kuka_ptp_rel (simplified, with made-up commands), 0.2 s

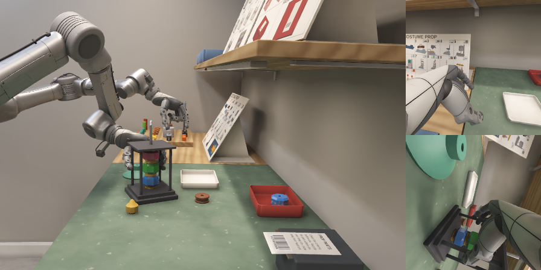R joints 130 17 -122 97 -100 92 -113, 580 -96 79, 8 -89 -44, 100 8 1, 83, tips 10 -1 134, 25 102 135, 7 95 135, -11 95 131. L joints 88 65 -73 103 75 -50 84, 755 151 161, 7 -53 -84, -99 -12 0, 40, tips 12 -12 134, 16 -89 135, 7 -47 80, -11 -43 71. Torso joints 520. Base. Camera 352 -1077 360, 38 91 -18, 93 -38 3

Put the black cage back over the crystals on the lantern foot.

R: GRIP(85.5)
R: SET_thumb({thumb_x 4.3, thumb_y -21.7, thumb_z 0.1})
R: SET_index({index_x 1.4, index_y 14.6, index_z -1.1})
R: SET_middle({middle_x -0.5, middle_y 4.5, middle_z 0.6})
R: SET_ring({ring_x 0.3, ring_y 4.2, ring_z -0.6})
L: GRIP(39.9)
